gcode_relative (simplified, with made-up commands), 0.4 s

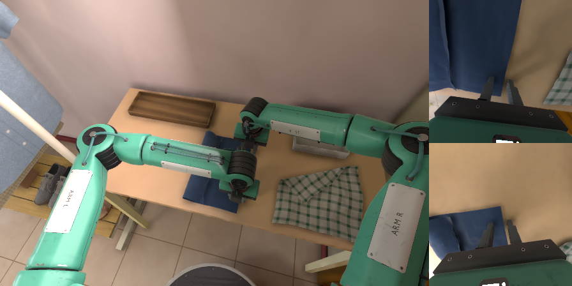R 620 -142 18, 1 2 -100, -20 -98 -2, 30. L 434 -101 21, 0 3 -100, -22 -97 -2, 30. Base. Camera 173 -84 751, 54 8 -84, 6 -100 -6

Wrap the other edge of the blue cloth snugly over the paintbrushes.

T1 G91 G1 X-0.2 Y-0.1 Z-7.8
T2 G91 G1 X-0.4 Y0.0 Z-8.4
